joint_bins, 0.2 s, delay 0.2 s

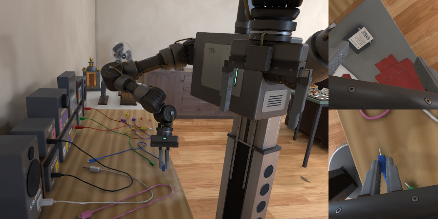R joints 72 20 -116 133 -54 -50 -57, 308 -70 33, 17 36 -92, 90 -44 -1, 11. L joints 152 50 -132 117 -84 36 165, 414 397 413, -1 0 -100, -34 94 0, 110. Torso joints 782. Base. Camera 768 669 534, -49 -82 -29, -86 50 6

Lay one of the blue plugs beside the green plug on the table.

127 130 128 128 130 128 124 60 128 127 129 129 128 129 130 255 128 128 128 128
